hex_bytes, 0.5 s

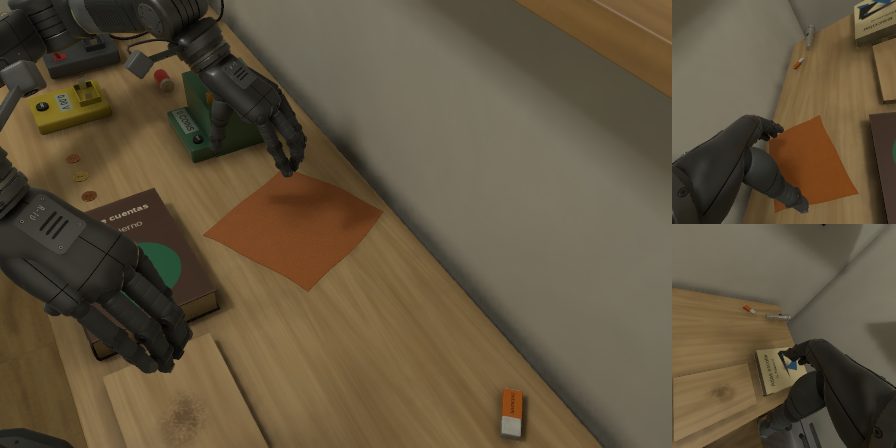R -188 456 356, 0 100 0, 96 0 -28, 96, tips 15 -12 123, 21 106 124, 4 106 125, -13 107 122, -28 104 102. L -120 588 743, 0 100 0, -90 1 43, 96, tips 15 12 123, 21 -106 124, 4 -106 125, -13 -107 122, -28 -104 102. Camera 726, 0 70 72, 100 0 0

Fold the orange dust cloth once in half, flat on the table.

8008008008008008000008008008008008008008008008008008008008008008007CF6918F57ED7F28781868027A58157FF86181480085880080186880180182881B
